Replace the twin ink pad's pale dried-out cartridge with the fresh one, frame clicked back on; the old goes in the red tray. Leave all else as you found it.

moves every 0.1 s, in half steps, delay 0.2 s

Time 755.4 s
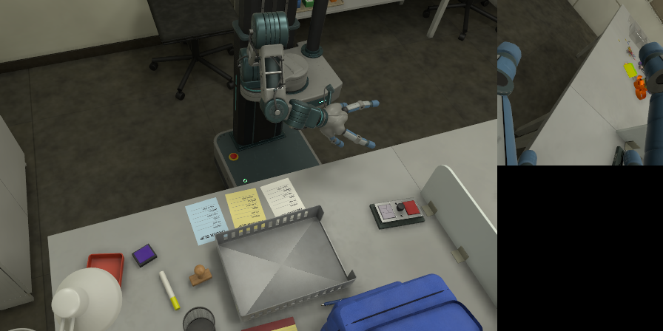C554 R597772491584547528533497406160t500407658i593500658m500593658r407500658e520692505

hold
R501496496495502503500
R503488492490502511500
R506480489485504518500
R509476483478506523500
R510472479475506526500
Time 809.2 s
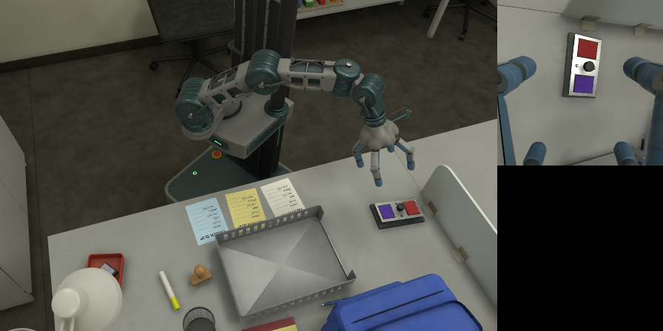C554 R609763444537589474456492410130t500425658i574500658m500574658r426500658e517709481

hold
hold
hold
hold
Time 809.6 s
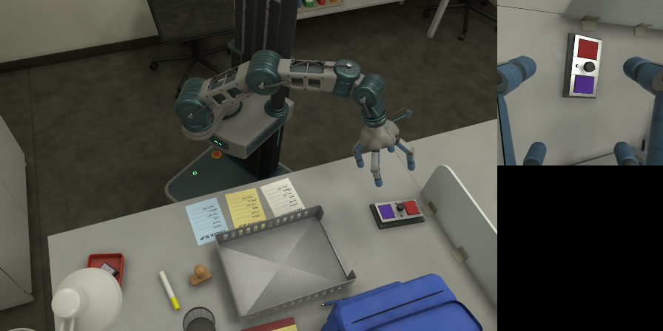C554 R609763443537590475456492410130t500425658i574500658m500574658r426500658e517709481

hold
hold
hold
hold
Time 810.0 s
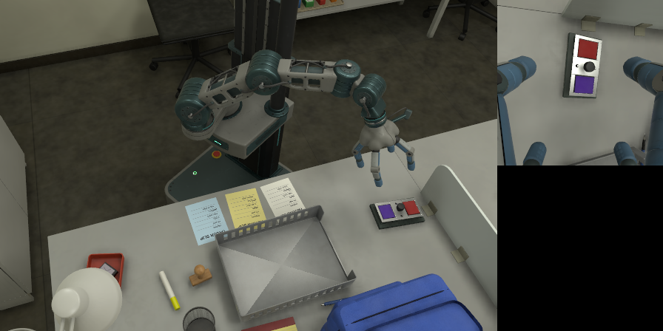C554 R609763443537590475456492410130t500425658i574500658m500574658r426500658e517709481

hold
hold
hold
hold
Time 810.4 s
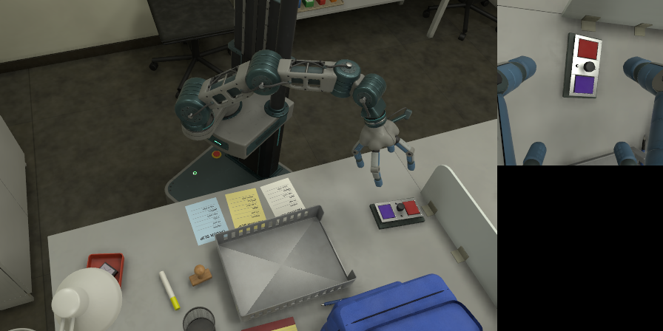C554 R609763443537590475456492410130t500425658i574500658m500574658r426500658e517709481

done
